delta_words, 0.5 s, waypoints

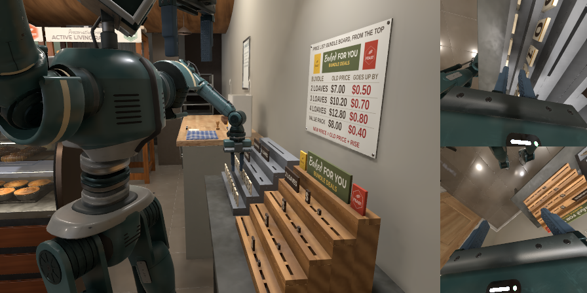R -52 -55 532, 0 100 0, 42 0 91, 110. L 70 345 1142, 1 100 -1, 100 -1 9, 22. Base. Camera 1288, 0 22 98, 100 0 0

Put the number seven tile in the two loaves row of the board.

R right 0 L left 18 down 46 away 31 tipaway 0
